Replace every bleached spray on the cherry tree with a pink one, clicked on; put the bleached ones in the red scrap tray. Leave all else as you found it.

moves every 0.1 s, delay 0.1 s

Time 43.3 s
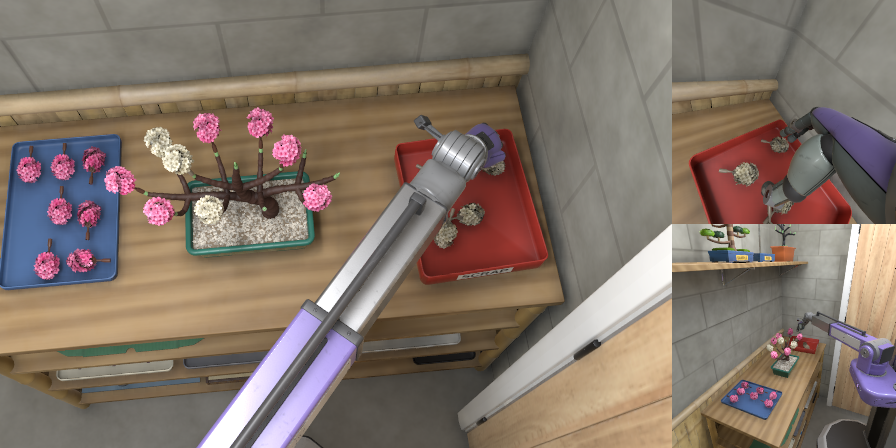C567 R554782408487598512578502563070t514505622i524590623m507590623r491531578l482532569e527733361

R449450483490502492500t501500500
R448452482491502492500
R445454481492501492500
R444457481493501492500
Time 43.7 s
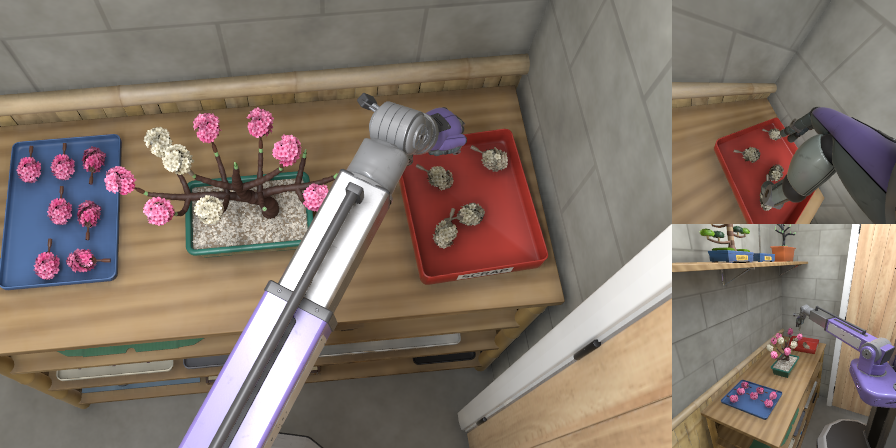C567 R535763400499600501580500560070t515505622i524590623m507590623r491531578l482532570e504717358

R442460480493502492500
R441463479494502492500
R439466478494501492500
R438470478495501493500
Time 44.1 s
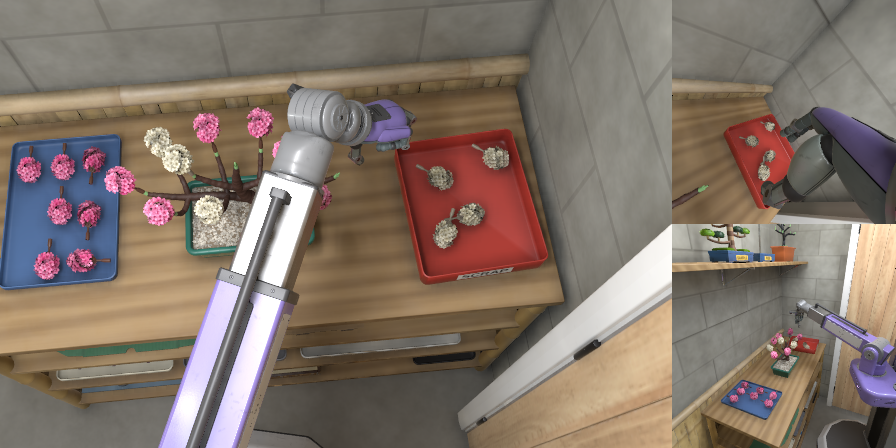C567 R512748392511599493581496558070t515505622i524590623m507590623r491531578l482532570e479706353

R436475477495501493500
R434479476496501493500
R433484476496500494500
R432489476496500494500
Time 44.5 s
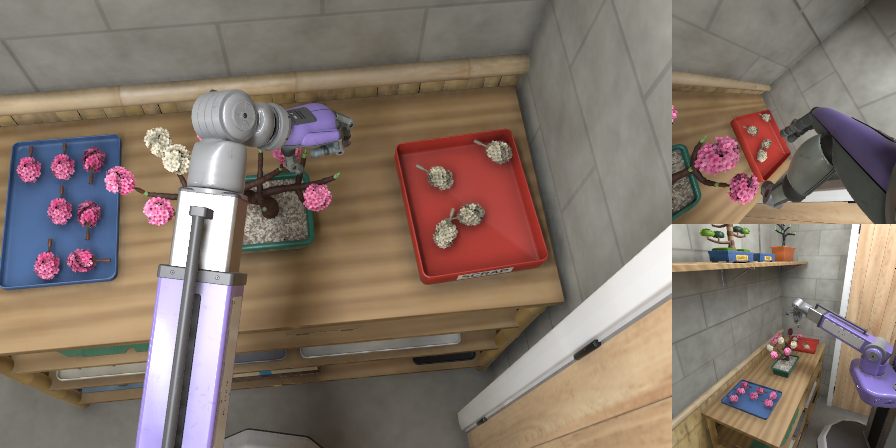C567 R487739383520597488581490558070t515505622i524590623m507590623r491531578l482532570e454701346

R432496476496499493500
R432503477497499493500
R432512478498499492500
R435519481498499491500
